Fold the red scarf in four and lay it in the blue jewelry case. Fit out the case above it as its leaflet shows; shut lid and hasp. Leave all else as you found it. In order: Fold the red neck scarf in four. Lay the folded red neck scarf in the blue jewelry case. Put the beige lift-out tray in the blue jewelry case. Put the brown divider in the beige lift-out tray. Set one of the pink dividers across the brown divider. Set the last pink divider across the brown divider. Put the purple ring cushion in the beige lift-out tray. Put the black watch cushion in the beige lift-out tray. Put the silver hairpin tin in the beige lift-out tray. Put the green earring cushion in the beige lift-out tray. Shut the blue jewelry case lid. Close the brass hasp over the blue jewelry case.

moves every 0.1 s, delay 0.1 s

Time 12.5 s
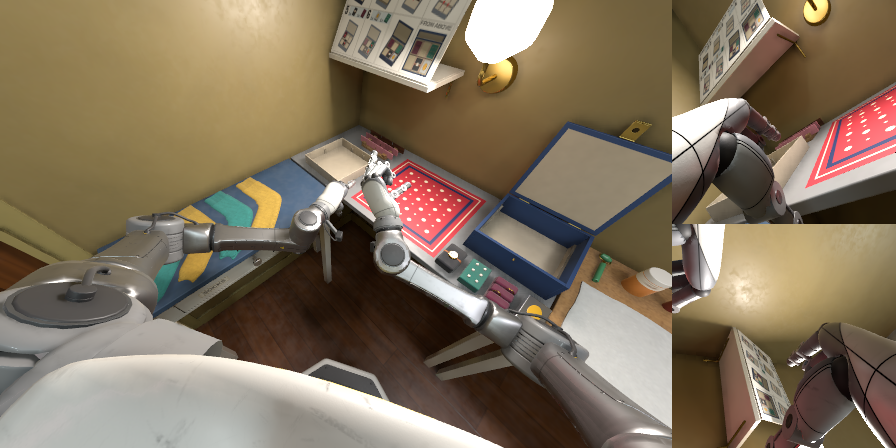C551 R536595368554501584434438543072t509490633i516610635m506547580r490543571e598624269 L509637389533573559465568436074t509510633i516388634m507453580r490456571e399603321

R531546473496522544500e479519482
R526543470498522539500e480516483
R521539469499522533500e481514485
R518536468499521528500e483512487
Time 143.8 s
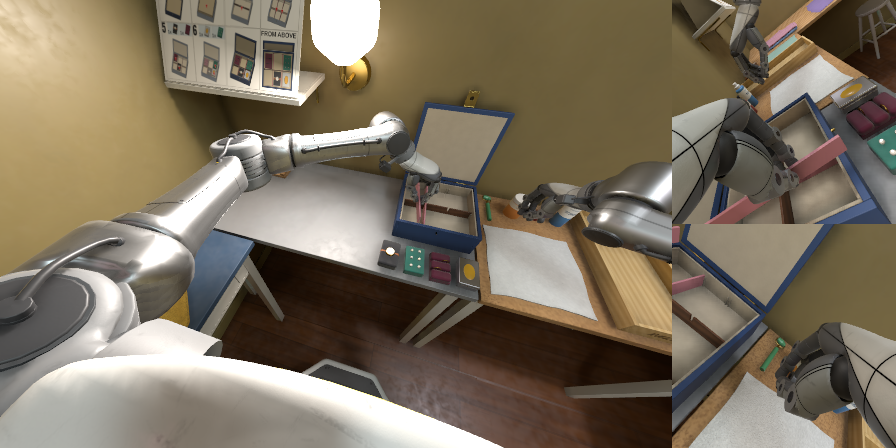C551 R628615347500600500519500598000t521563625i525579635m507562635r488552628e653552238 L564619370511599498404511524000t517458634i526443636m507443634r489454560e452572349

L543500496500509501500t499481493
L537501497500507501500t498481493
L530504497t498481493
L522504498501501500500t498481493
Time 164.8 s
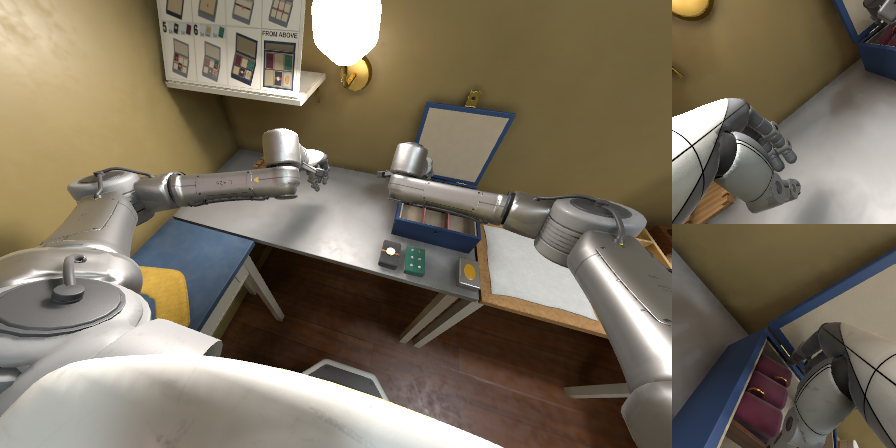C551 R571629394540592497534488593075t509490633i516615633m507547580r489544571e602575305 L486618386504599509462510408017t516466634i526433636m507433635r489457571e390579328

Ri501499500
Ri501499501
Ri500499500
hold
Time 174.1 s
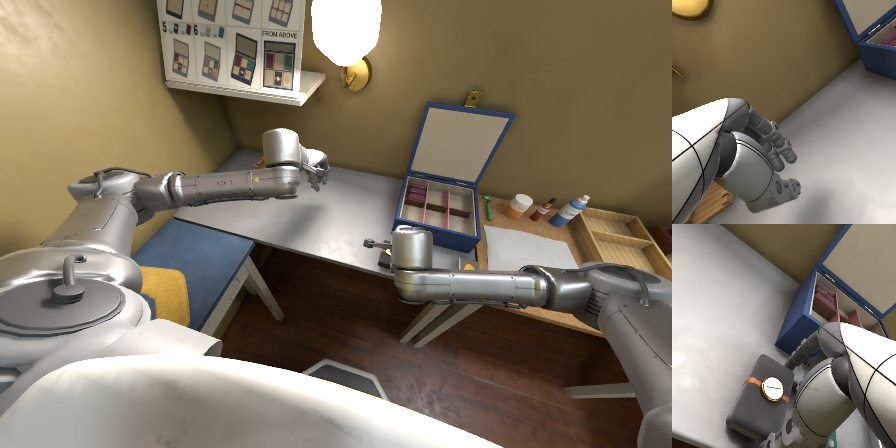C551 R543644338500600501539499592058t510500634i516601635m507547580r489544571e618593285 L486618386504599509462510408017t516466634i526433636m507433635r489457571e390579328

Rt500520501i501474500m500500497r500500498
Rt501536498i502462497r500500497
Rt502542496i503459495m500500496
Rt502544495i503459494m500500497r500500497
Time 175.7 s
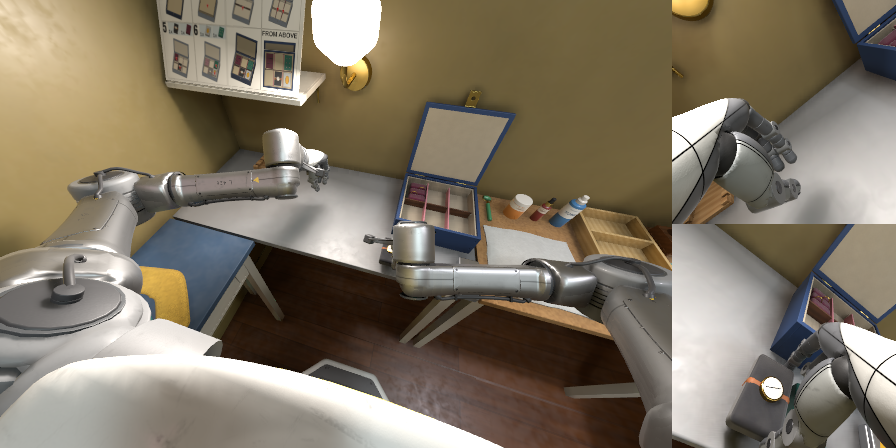C551 R543638338503600500538499593056t510501634i517598636m507548568r489547560e617589288 L486618386504599509462510408017t516466634i526433636m507433635r489457571e390579328

R503457507494499490500t502536497e494442531
R514467514494499491500t502535498i502466497e501437522
R526478520495499492500t502535498i502467497e508441510
R535488525496500493500t501534498e512458500
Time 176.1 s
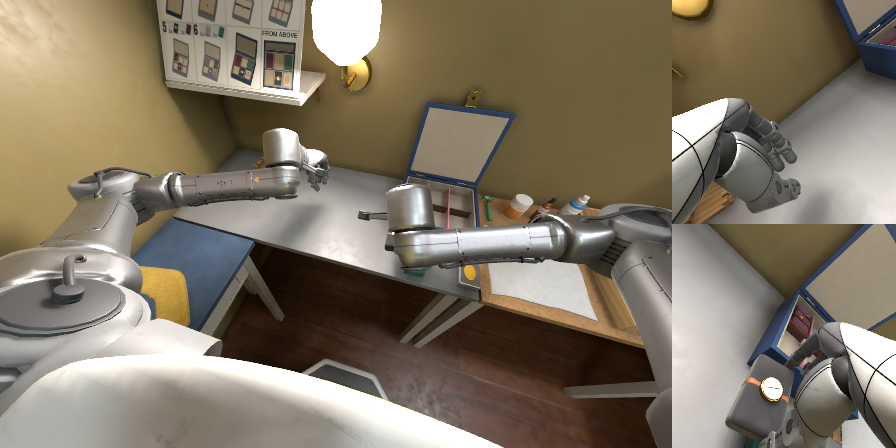C551 R546622341516598492537502593056t510501634i517598636m507548568r489547560e615569299 L486618386504599509462510408017t516466634i526433636m507433635r489457571e390579328

R538492527496500494500t502534498i501467497e512474495
R539495529496500495500t502534498e510484494
R539495529497499495500t502534498e509487494
R540495528498499494500t502534498
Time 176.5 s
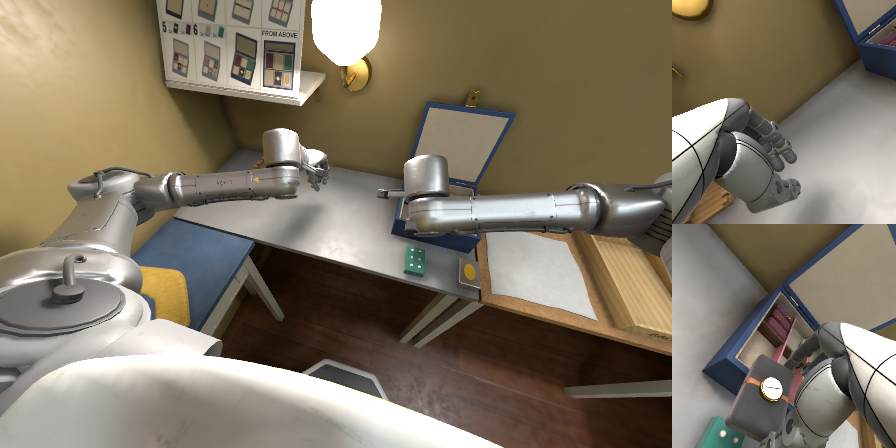C551 R561619353525596485537505593056t510501634i517598636m507548568r489547560e619555298 L486618386504599509462510408017t516466634i526433636m507433635r489457571e390579328

R538496526498499494500t502534498
R533501523498500495500t502534498
R525506518498500496500t502534498i501468497
R515509510t502534498
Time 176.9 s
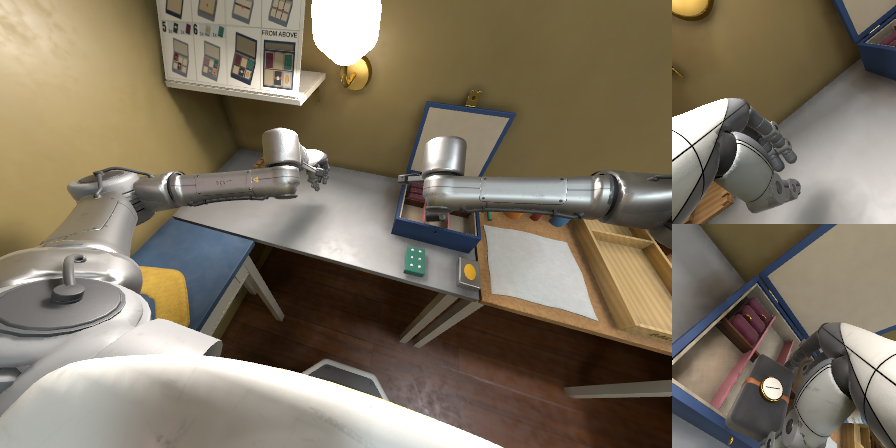C551 R577618364532593481536506593056t510501634i517598636m507548568r489547560e622552296 L486618386504599509462510408017t516466634i526433636m507433635r489457571e390579328

R506509503t502534498
R501506499t502534498
Rt502534498
Rt502534498
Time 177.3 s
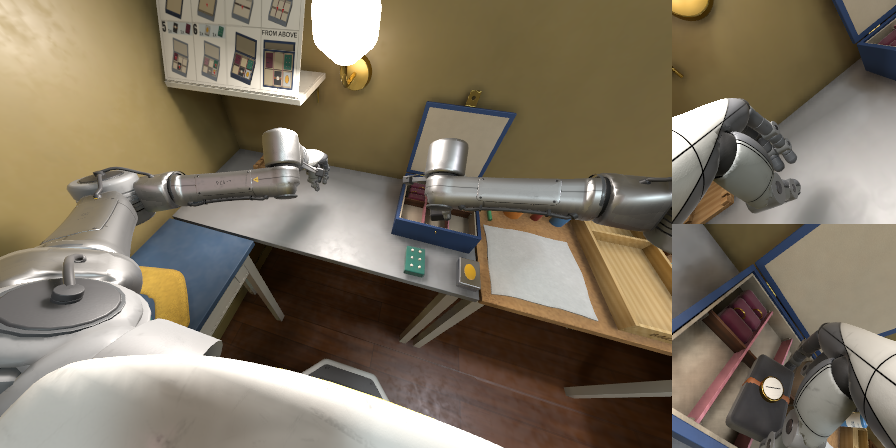C551 R581621367534592480536506593056t510501634i517598636m507548568r489547560e622553296 L486618386504599509462510408017t516466634i526433636m507433635r489457571e390579328

Rt502534498
R500500499t502533498
R500504500t502533498
R499509500501499500500t502533498
R499513500t502533498e496505503
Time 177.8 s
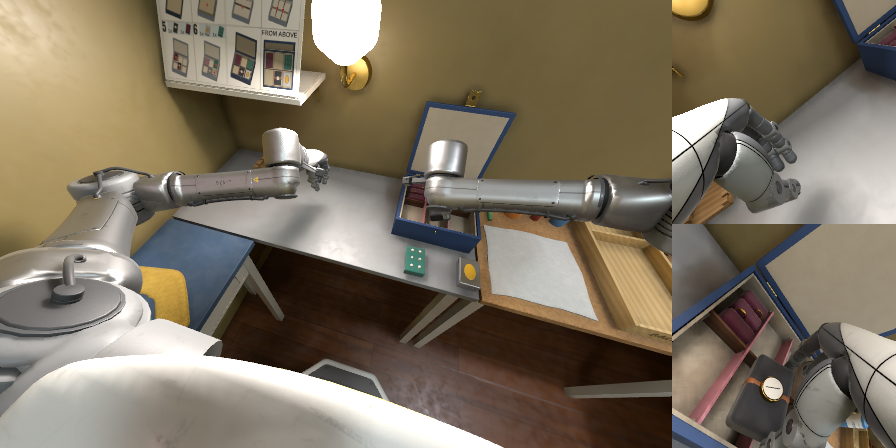C551 R580622367534592481536506593056t510501634i517598636m507548568r489547560e622554296 L486618386504599509462510408017t516466634i526433636m507433635r489457571e390579328

R500514500t502533498e496505503
R501511500t502533498e496506503
R500509499500500500500t502533498e497510501
R500504499t502533498e498506501
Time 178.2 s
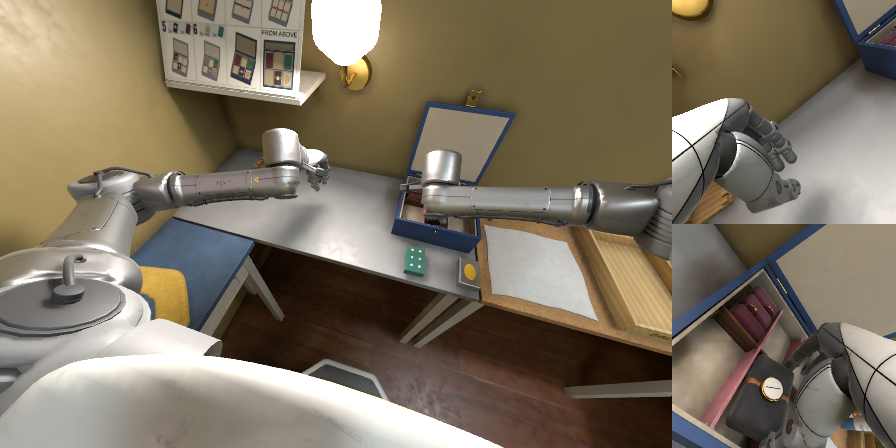C551 R580628367535592482536505593056t510501634i517598636m507548568r489547560e621556297 L486618386504599509462510408017t516466634i526433636m507433635r489457571e390579328

Rt502533499i502469498
Rt502533499
Rt502533498
Rt501525500i500476499
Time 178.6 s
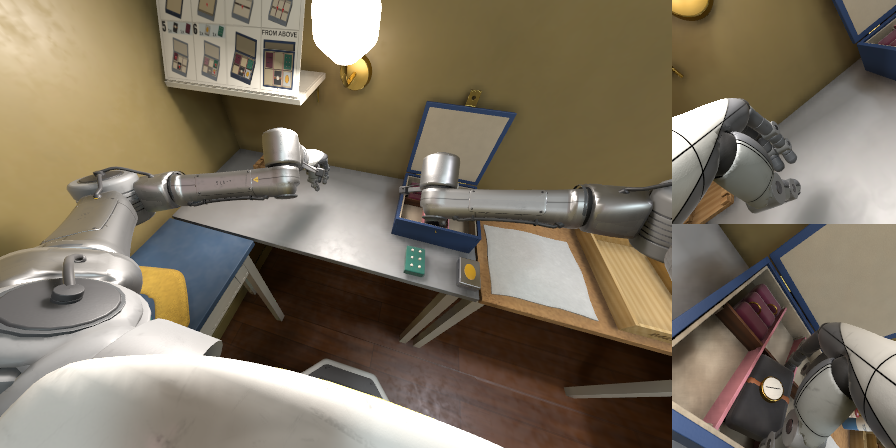C551 R580629367535592482536505593056t510501634i517598636m507548568r489547560e620557297 L486617386504599509462510408017t516466634i526433636m507433635r489457571e390579328

Rt500509501i500492501
Rt500499500i499500500
Ri500501500
Rt500499500
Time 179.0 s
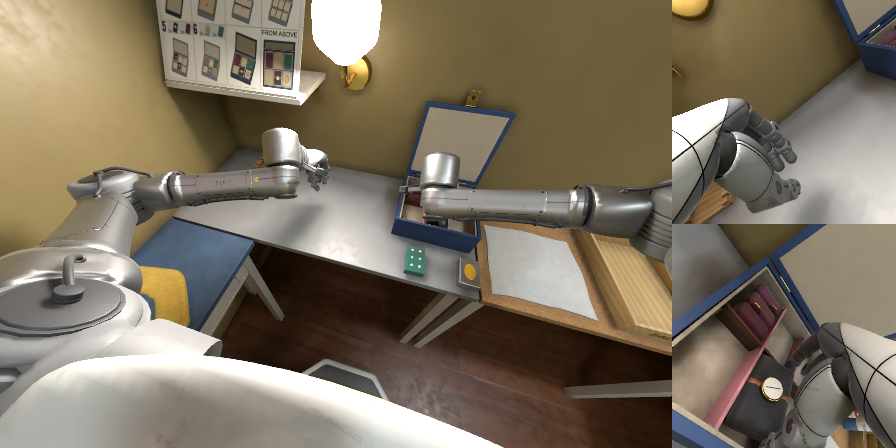C551 R580629367535592482536505593058t510500634i517600636m507548568r489547560e620557297 L486618386504599509462510408017t516466634i526433636m507433635r489457571e390579328

Rt500499500i501500500
Rt499496500i500502500
Rt499492499i500507500m500499503r500499503
Rt499490499i500508500m500499507r500499506
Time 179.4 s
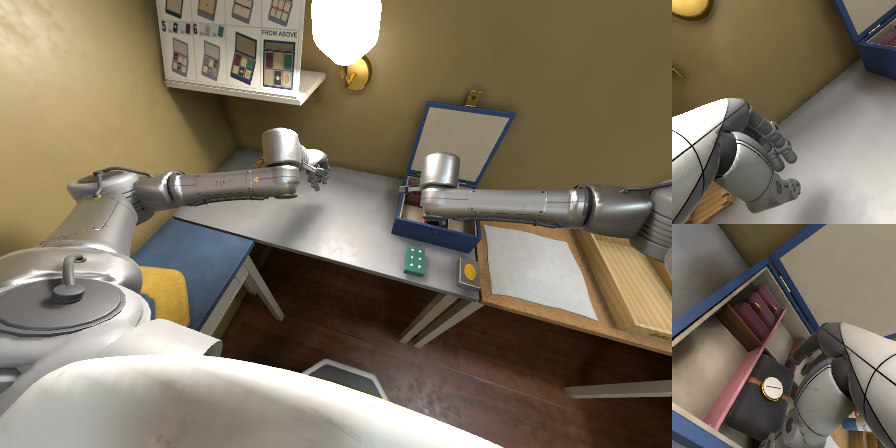C551 R580629367535592482536505593059t510500634i517602635m507548568r489547560e620557297 L486618386504599509462510408017t516466634i526433636m507433635r489457571e390579328

Rt499489498i500505500m500498508
Rt498488497m500500507r500499506
Rt498486496m500500505r500499505
Rt498485496r500498504
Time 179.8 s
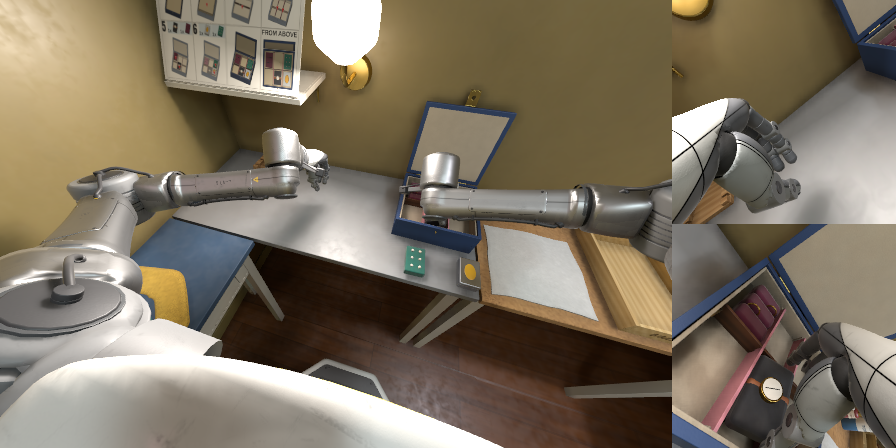C551 R580629368535592482536505593062t510499635i517609635m507546576r489545567e620557296 L486618386504599509462510408017t516466634i526433636m507433635r489457571e390579328

Rt498485496m500500502
Rt498484496r500499501
Rt498484495
Rt498483495
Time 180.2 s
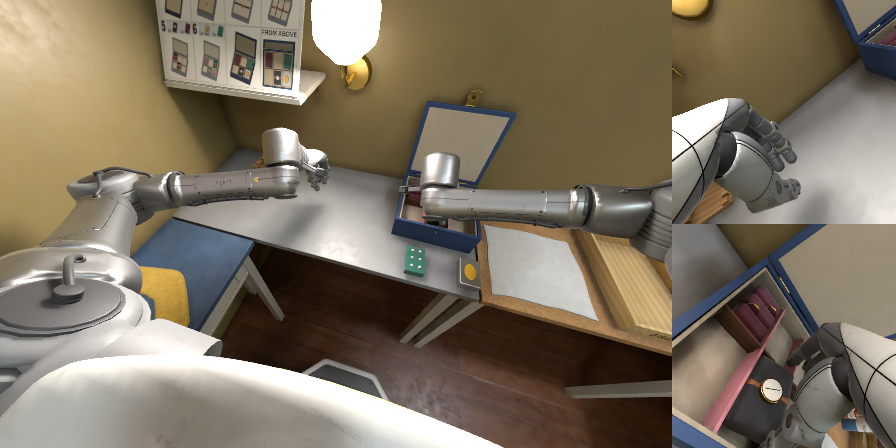C551 R580629368535592482536505593063t510499635i517608636m507547580r489543571e620557296 L486618386504599509462510408017t516466634i526433636m507433635r489457571e390579328

R500499497t498489496i499500500
R500497496t498488496
R500495495t498488496
R499493495t498487496
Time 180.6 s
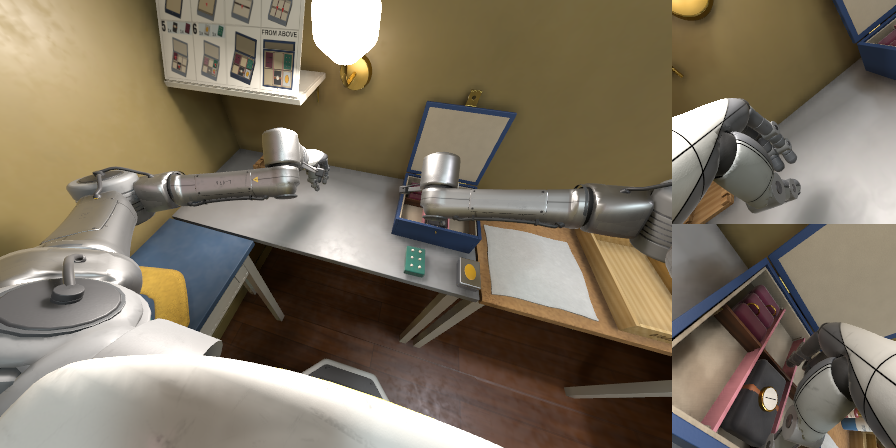C551 R580629367535592482536505593065t510496634i516608636m507547580r489543571e620557296 L486618386504599509462510408017t516466634i526433636m507433635r489457571e390579328

R499491495t498485495
R499488496t499497499
R500488497t501508503
R501491498t501510503
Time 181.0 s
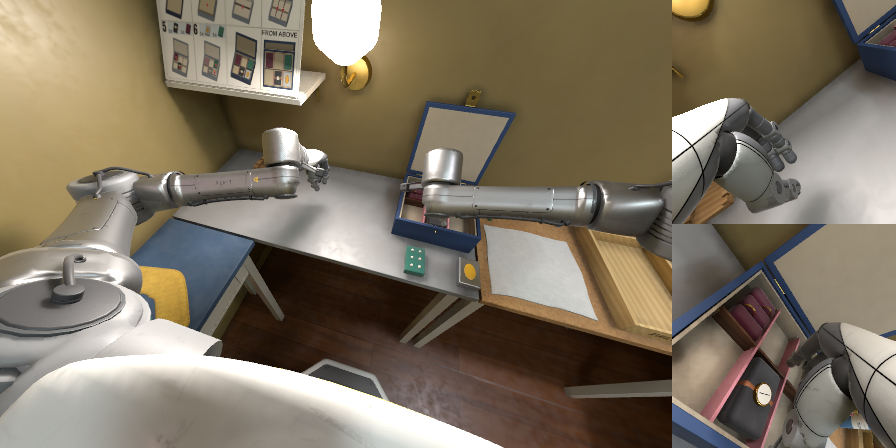C551 R580625366535592482536505593077t508484631i516608636m507547580r489543571e621556296 L486617386504599509462510408017t516466634i526433636m507433635r489457571e390579328

R501496499
hold
Rt500501500
R500498499
R500495497
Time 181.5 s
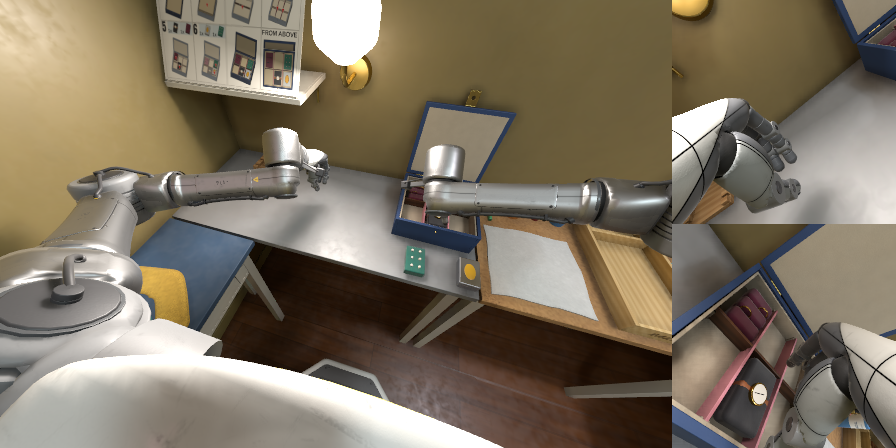C551 R580624366535592482536505593068t509493634i516608636m507547580r489543571e622555296 L486618386504599509462510408017t516466634i526433636m507433635r489457571e390579328

R500491494
R503488486501500502500
R506487475503501504500
R512492462504501507500e529496470
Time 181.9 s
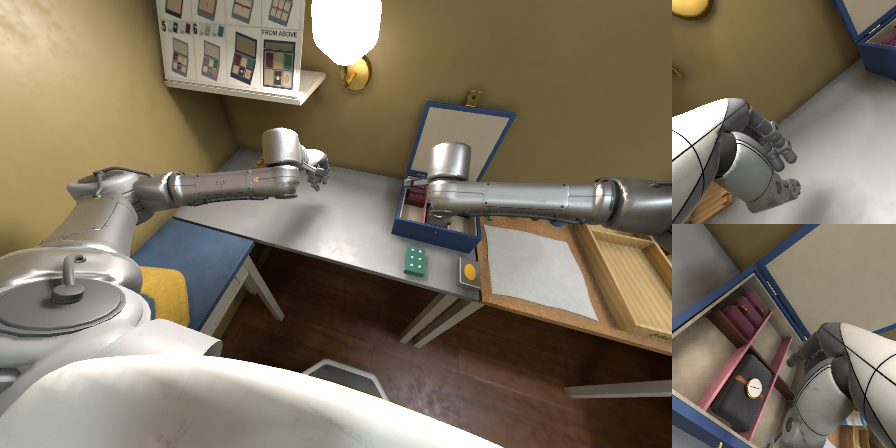C551 R581620362533593483536505593068t509494634i516608636m507547580r489543571e624553294 L486618386504599509462510408017t516466634i526433636m507433635r489457571e390579328

R515497452505501509500e535497460
R517501447506501510500
R518504445506501510500
R518504446505501511500
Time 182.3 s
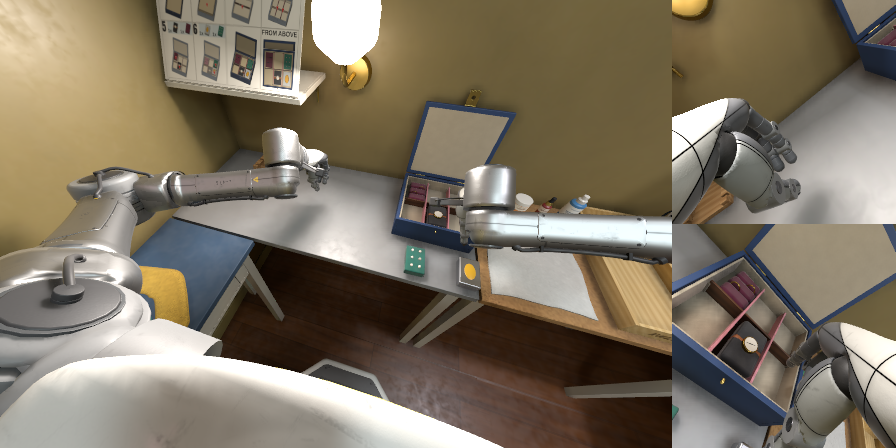C551 R586619344521597491536501593068t509494634i516608636m507547580r489543571e637552279 L486617386504599509462510408017t516466634i526433636m507433635r489457571e390579328

R517506448505501511500
R517512456505501509500
R516519468504501508500e515502454
R515525483503500507500
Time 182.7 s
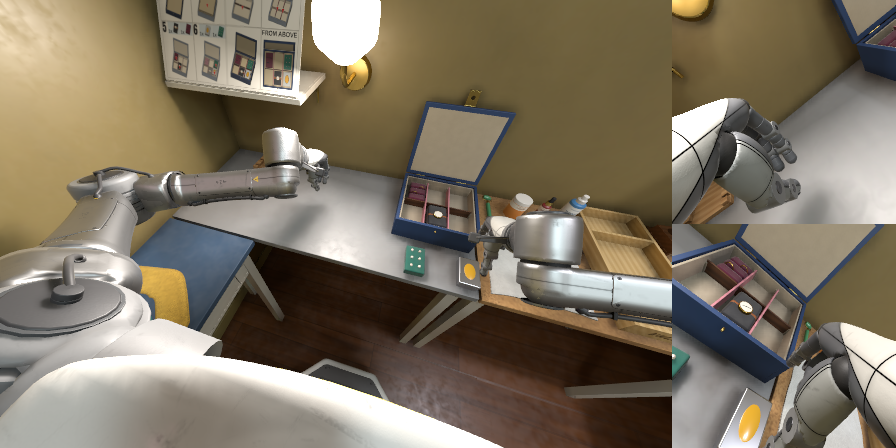C551 R592623325508600498537499593068t509494634i516608636m507547580r489543571e650554254 L486617386504599509462510408017t516466634i526433636m507433635r489457571e390579329

R512528493502500505500
R509524498502500503500
R506516499
R503508499501500501500
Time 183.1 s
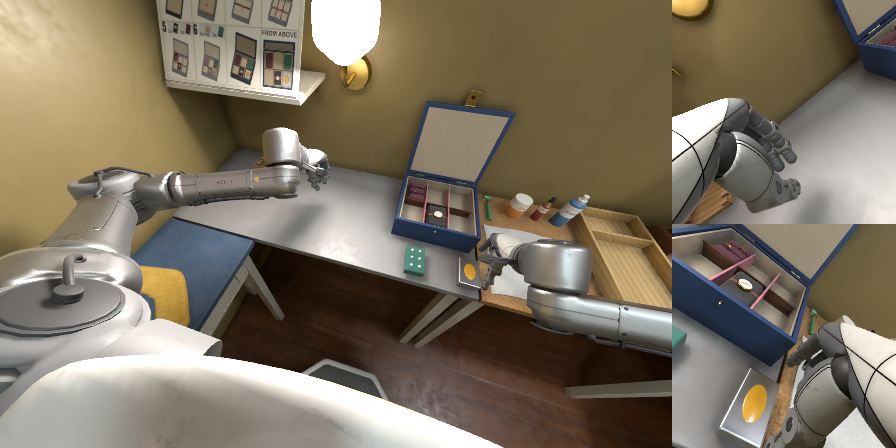C551 R597633323501600501537498593068t509494634i516608636m507547580r489543571e652557244 L486617386504599509462510408017t516466634i526433636m507433635r489457571e390579329

hold
hold
R500499499
R500500499t500498500i501503499
R500503499500501500500t499496500i500504499
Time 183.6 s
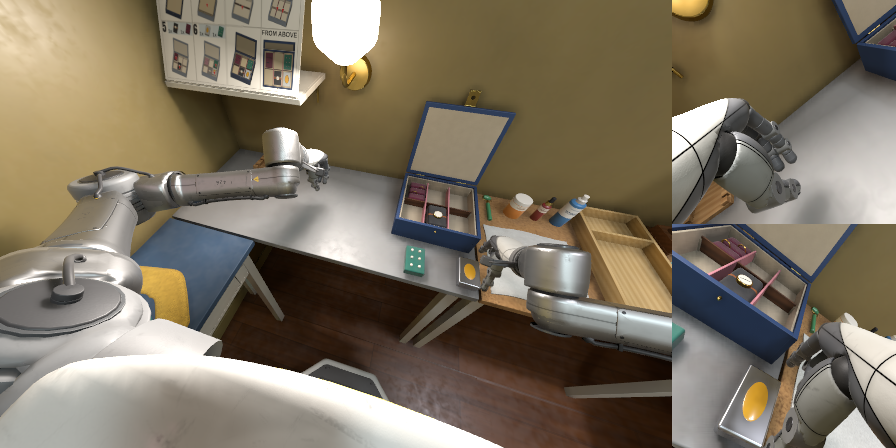C551 R597635323501600502537498593068t509493634i516608635m507547580r489543571e652558242 L486617386504599509462510408017t516466634i526433636m507433635r489457571e390579329

R500508499
R500512499
R500515500499500500500
R500515499
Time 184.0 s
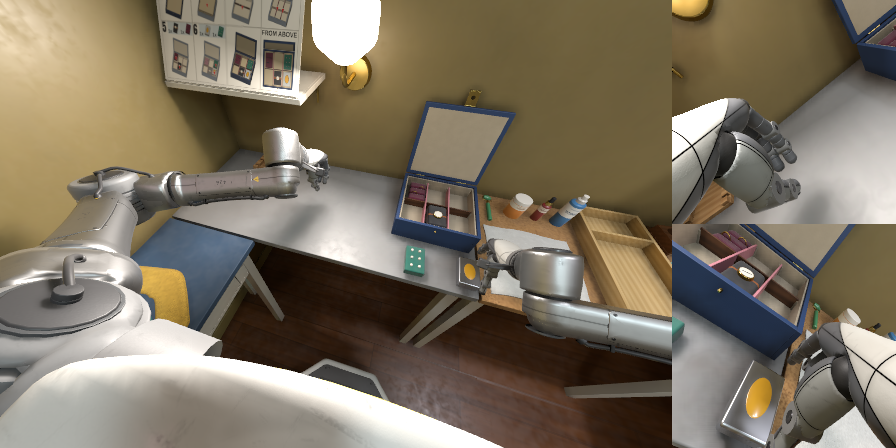C551 R597639323501600501538498592073t509490633i516612634m507547580r489543571e652560243 L486617386504599509462510408017t516466634i526433636m507433635r489457571e390579329

R500514499
R499508499
R499502499e499500503
hold
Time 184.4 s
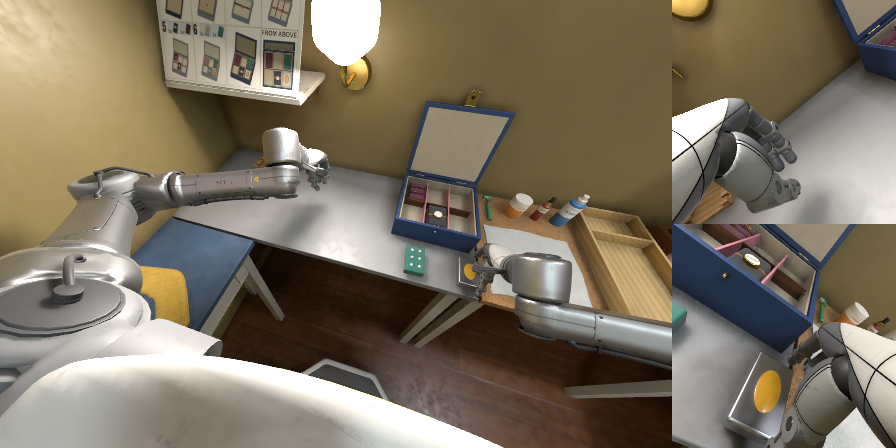C551 R597644323501600501538499592073t509490633i516612634m507547580r489543571e651564243 L486617386504599509462510408017t516466634i526433636m507433635r489457571e390579329

hold
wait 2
Rt501506501i500494501
Rt501510501i500490501
Rt502512501i500488501
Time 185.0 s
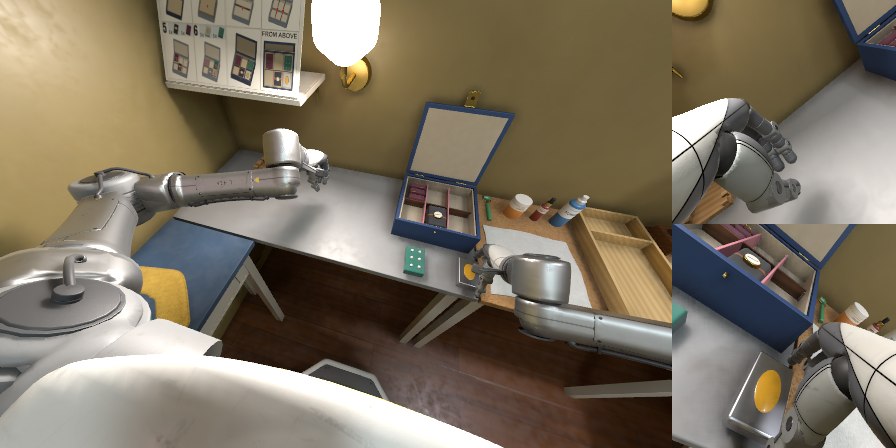C551 R597644323501600501538499592071t509491633i516610635m507547580r489543571e651564244 L486618386504599509462510408017t516466634i526433636m507433635r489457571e390579329

Rt500503500i500498500
Rt500510501i501490501m500500499r500500499
Rt501526500i502474500m500500497r500500497
Rt502541497i503459497m500500496
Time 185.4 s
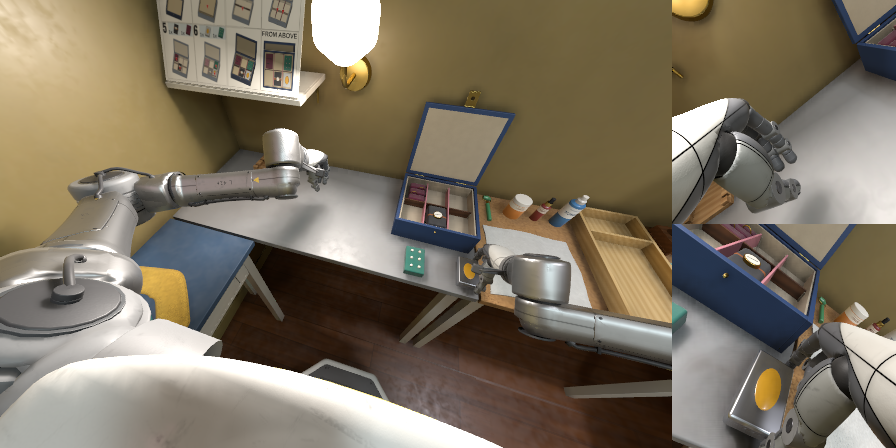C551 R597644323501600501538499592057t510501634i516600636m507547579r489543570e651564244 L486618386504599509462510408017t516466634i526433636m507433635r489457571e390579329

Rt502542496i502459496r500500497
Rt502543495i502458495m500500497r500500497
Rt502543495m500500497r500500497
Rt503543495m500500497r500501497
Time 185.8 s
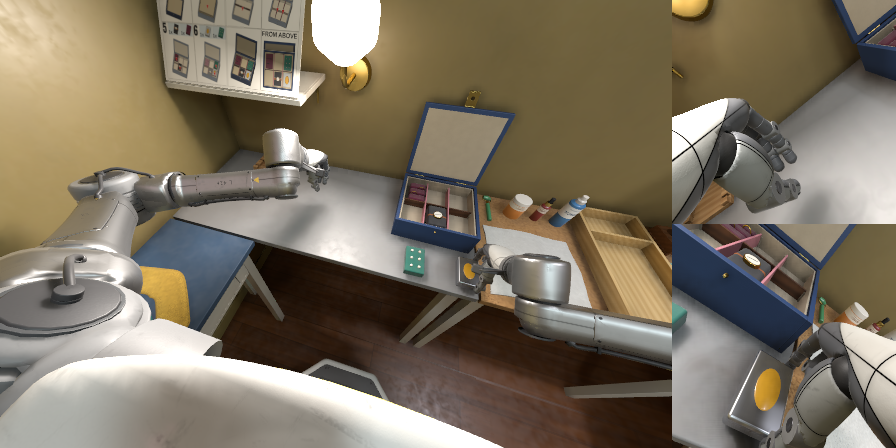C551 R597644323501600501538499592055t511502634i516599636m507547575r489543566e651564244 L486618386504599509462510408017t516466634i526433636m507433635r489457571e390579329

Rt503543495m500500497r500501497
Rt503542495m500500497r500501497
Rt503542495m500500497r500501497
Rt503542495m500500497
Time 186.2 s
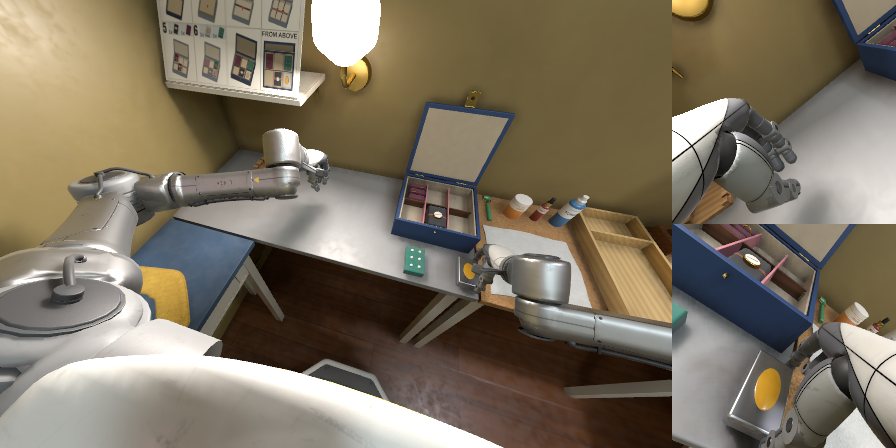C551 R597644323501600501538499592055t511502634i516599636m507547571r489544562e651564244 L486618386504599509462510408017t516466634i526433636m507433635r489457571e390579329

Rt503542495m500501498r500501498
R499495500t503542495m500501498r500502499
R499489500500500499500t502542495m500502499
R499478500499500497500t502542495
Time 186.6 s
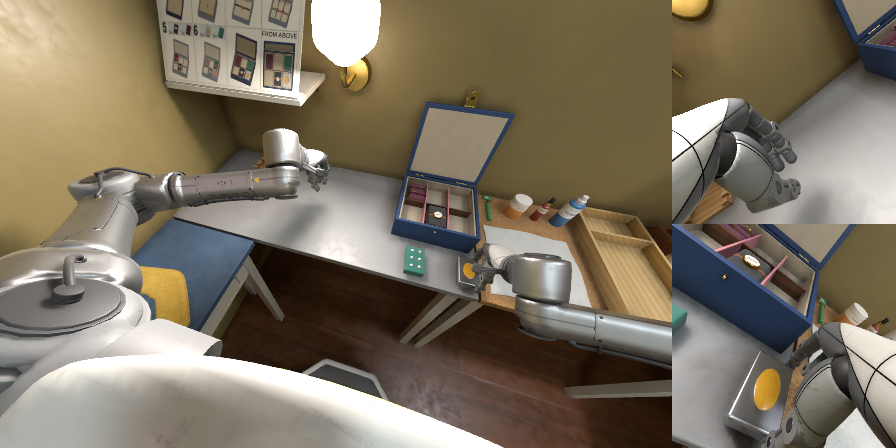C551 R597643323501600501538499592055t511502634i516599636m507548568r489546560e651563244 L486618386504599509462510408017t516466634i526433636m507433635r489457571e390579329

R497466500497500494500t502542495
R496458503495499492500t502542495e497475521
R496456507493499490500t502542495e494473529
R497461516493499489500t502542495e491478534
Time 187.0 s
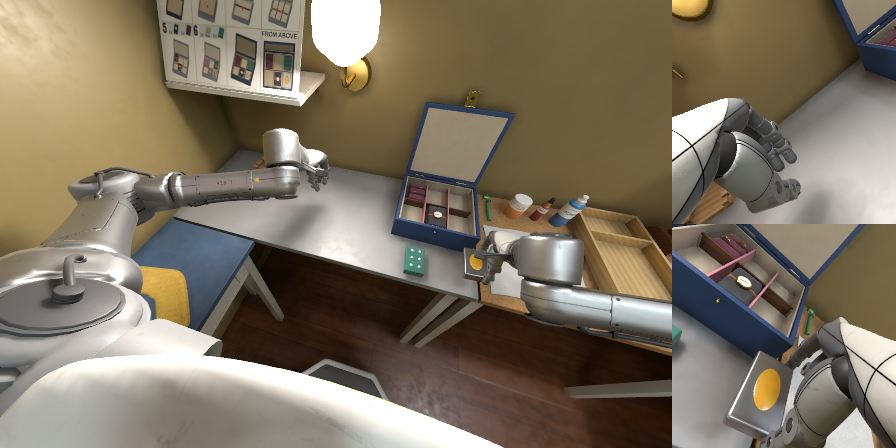C551 R597629324509600496537500593056t511502634i516599636m507549568r489547560e651557248 L486618386504599509462510408017t516466634i526433636m507433635r489457571e390579329

R497472528494499490500t502542495e487485540
R499483539494499491500t502542495
R500490547495499492500t502542495
R501492550495499492500t502542495
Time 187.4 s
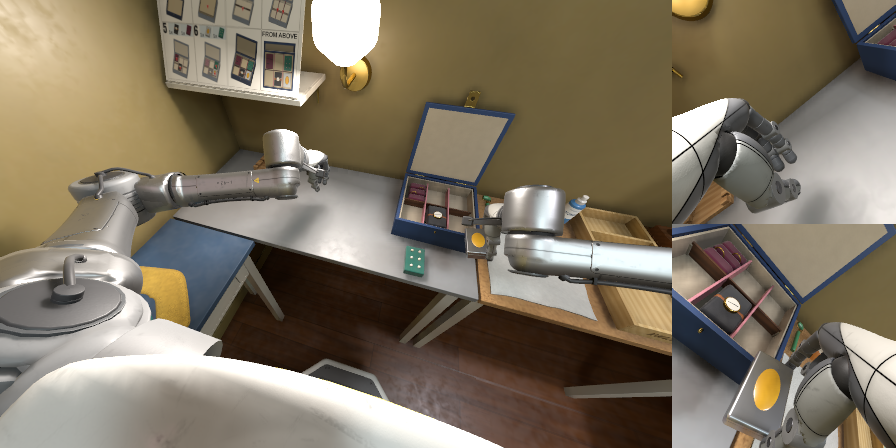C551 R597619336523597487537504593056t511502634i516599636m507549568r489547560e647550262 L486618386504599509462510408017t516466634i526433636m507433635r489457571e390579329

R501494550496500492500t502542495e475498544
R500497545497500493500t502542495e476498537
R500502537498499494500t502542495
R500506525499499496500t502542495
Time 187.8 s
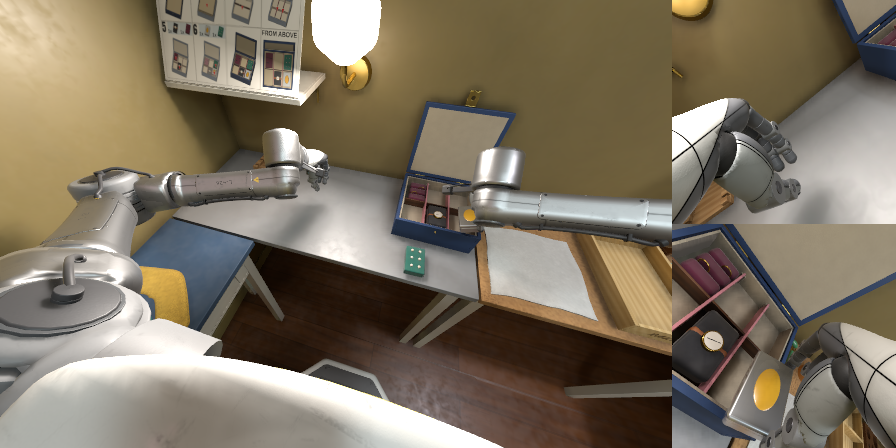C551 R598618355532593481537506593056t511502634i516599636m507549568r489547560e637549279 L486618386504599509462510408017t516466634i526433636m507433635r489457571e390579328

R501510511t502542495
R501508502t502542495
R501504499t502542495
Rt502542495
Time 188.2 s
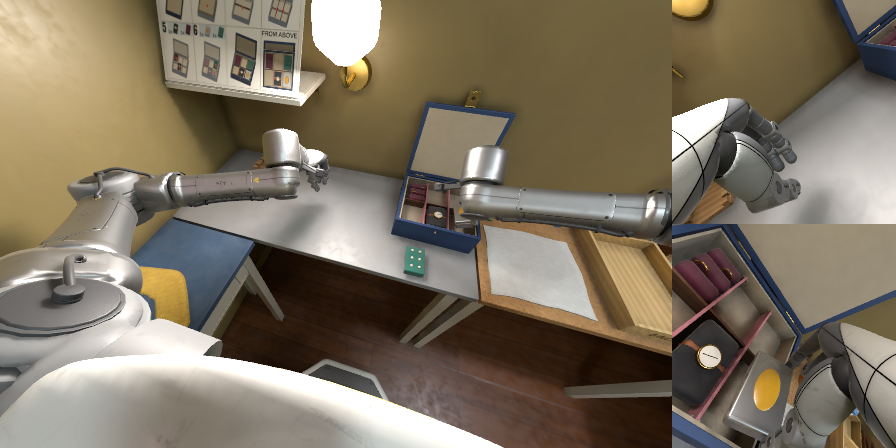C551 R598621360535592480536506593056t511502634i516599636m507549568r489547560e633551284 L486618386504599509462510408017t516466634i526433636m507433635r489457571e390579328

Rt502542495
Rt502542495
R500502499t502542495
R500507499t502542495
R500512499500500499500t502542495
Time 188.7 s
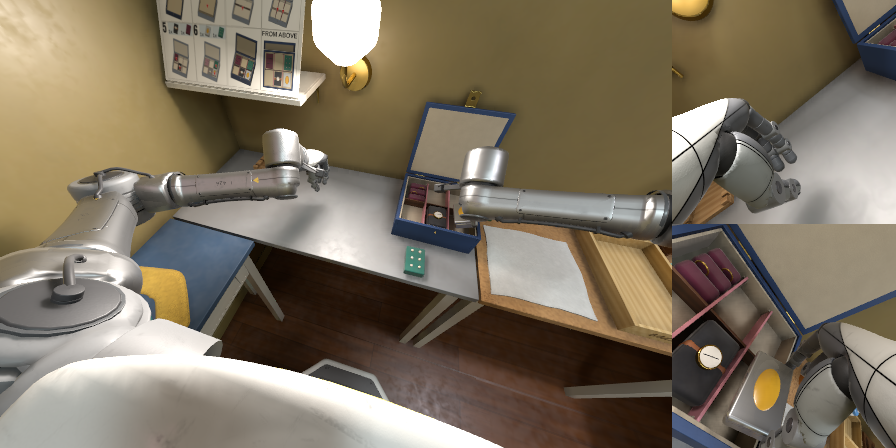C551 R598622361535592481536506593056t511502634i516599636m507549568r489547560e633552284 L486618386504599509462510408017t516466634i526433636m507433635r489457571e390579328

R500513499t502542495
R500513499t502542495
R500511498t502542495
R500507498t502542495
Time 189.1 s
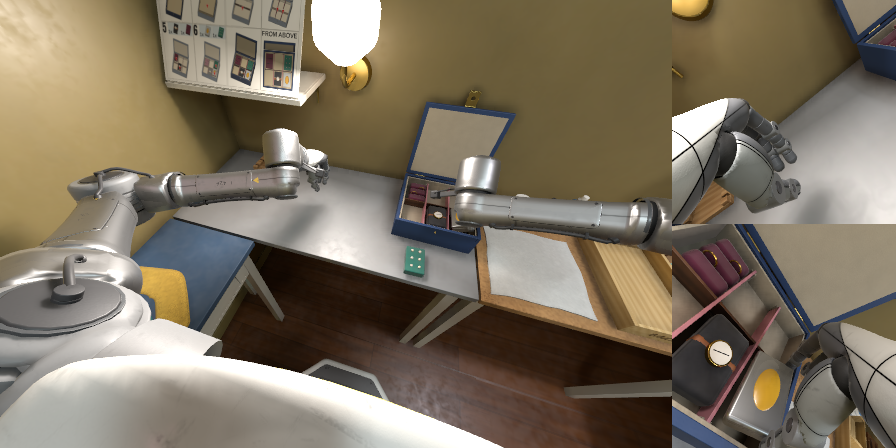C551 R598627361535591481536506593056t511502634i516599636m507549568r489547560e632555285 L486618386504599509462510408017t516466634i526433636m507433635r489457571e390579328

R500502499t502542495
Rt502542495
Rt502542495
Rt502542495
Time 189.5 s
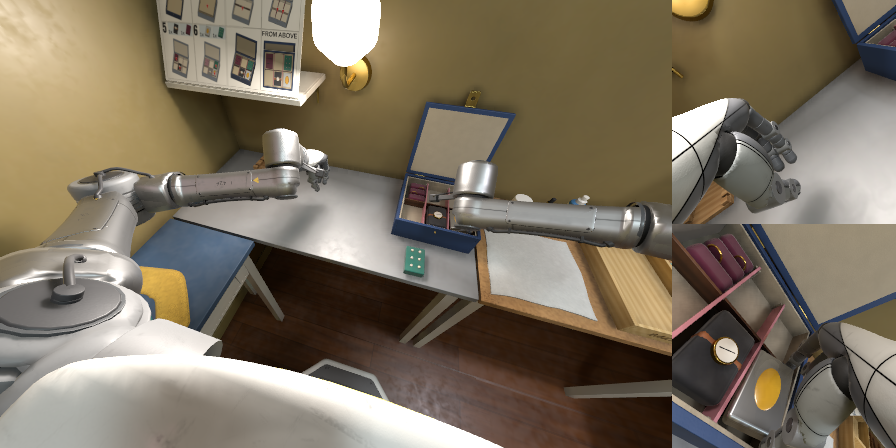C551 R598629361535592481536505593056t511502634i516599636m507549568r489547560e632557285 L486618386504599509462510408017t516466634i526433636m507433635r489457571e390579328

Rt500522500i501478500
R500500499499500500500t500501500i500500501
Rt500499500i500501500
R500499499
Rt500499500i500499500
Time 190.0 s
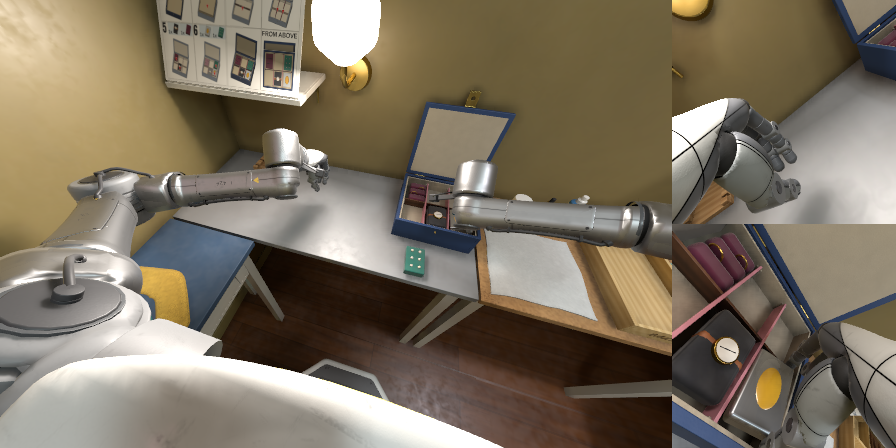C551 R598630361535591480536506593059t510501634i516602636m507549568r489547560e632557285 L486618386504599509462510408017t516466634i526433636m507433635r489457571e390579328

Rt500499500i500499500
Rt499495500i500504500m500500501
Rt499491499i500507499m500499505r500498505
Rt498489498i500507499m500499506r500499505
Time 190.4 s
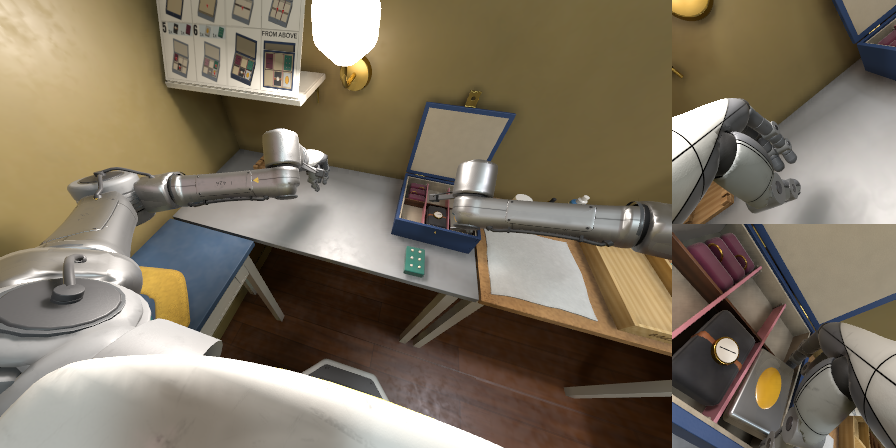C551 R598629361535591480536506593060t510501635i516605636m507549568r489547560e632557285 L486618386504599509462510408017t516466634i526433636m507433635r489457571e390579328

Rt498488498i500503500m500500506r500499506
Rt498487497m500500506r500499506
Rt498486496m500499505
Rt498485495m500499504r500498504
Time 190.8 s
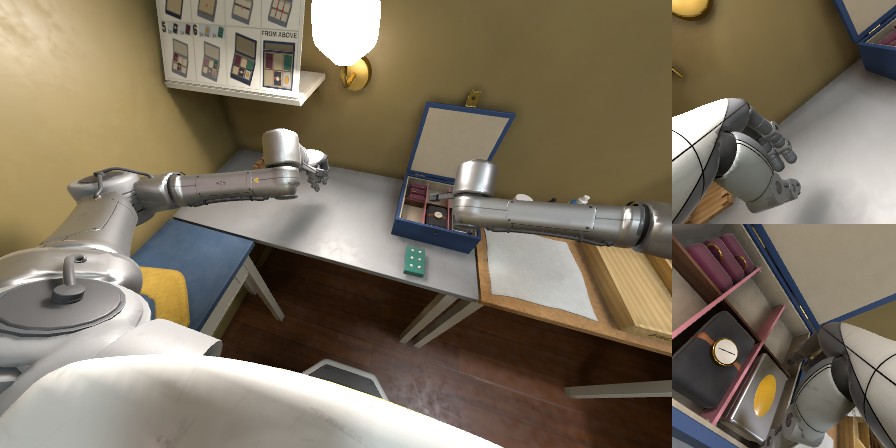C551 R598629361535591480536506593064t510499635i516610635m507548577r489545568e632556285 L486618386504599509462510408017t516466634i526433636m507433635r489457571e390579328

Rt498484495
Rt498483495m500500502
Rt498484496m500500501
Rt498486496
